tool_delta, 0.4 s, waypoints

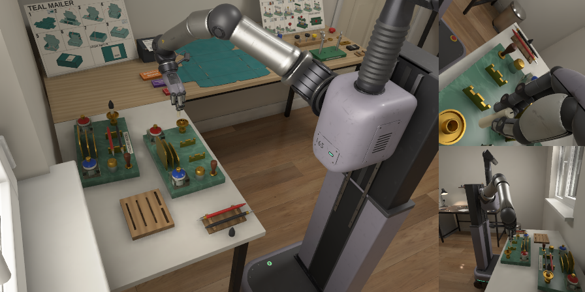R -97 706 1016, 0 100 -1, 45 0 -89, 4, tips 12 30 105, 21 46 106, 5 48 105, -8 35 50. Base. Camera 854, 4 65 76, 100 -6 0

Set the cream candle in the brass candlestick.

R519488514501501489496t502508498i498495498m500498500r500500501 B500500500
